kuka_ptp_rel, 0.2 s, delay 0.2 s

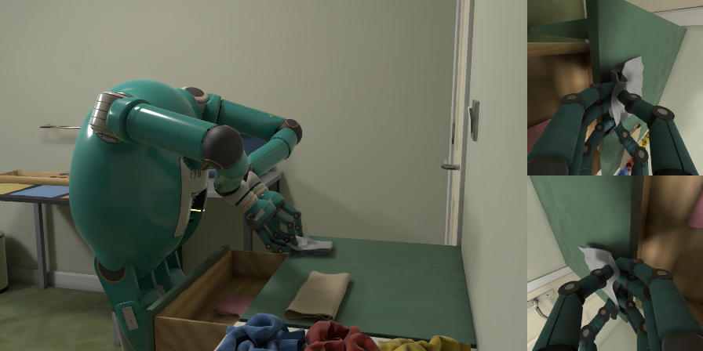R joints 83 36 -104 125 17 -83 -57, 413 -39 846, 71 13 -70, -70 0 -71, 0, tips 0 -9 145, 12 10 145, -12 5 147. L joints 75 36 -96 125 -164 88 114, 412 36 849, 71 -10 -70, 70 -1 71, 0, tips 0 11 145, 12 -6 146, -12 -5 146. Torso joints 488. Base. Camera 758 -1509 1299, -27 95 -17, 96 27 -1

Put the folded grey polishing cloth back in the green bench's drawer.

R: PTP_REL {A1 -0.32, A2 -0.17, A3 -0.12, A4 0.57, A5 -0.27, A6 -0.60, A7 0.30}
L: PTP_REL {A1 -0.39, A2 -0.12, A3 -0.05, A4 0.69, A5 -0.31, A6 0.61, A7 0.35}
